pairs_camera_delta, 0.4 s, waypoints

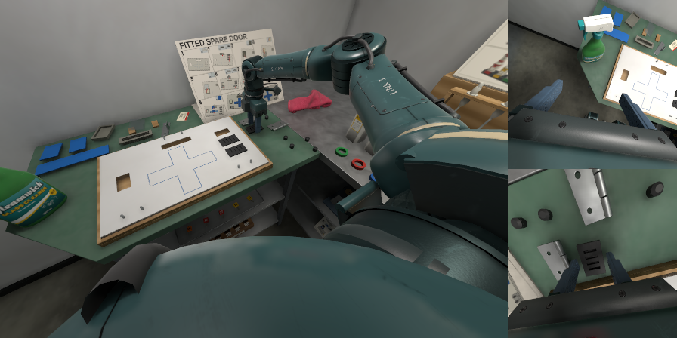R 1 -176 683, 1 66 76, 45 67 -59, 51. L -448 9 134, -30 30 91, 78 -47 41, 105. Base. Head -31 49. Camera 417, 0 -65 -76

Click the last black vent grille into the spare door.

R: position x=+0 y=+2 z=+2 rotation rx=+0.0 ry=+0.0 rz=+0.0 | L: position x=+0 y=+0 z=+0 | base forward=+0 left=+0 turn_left=+0.0
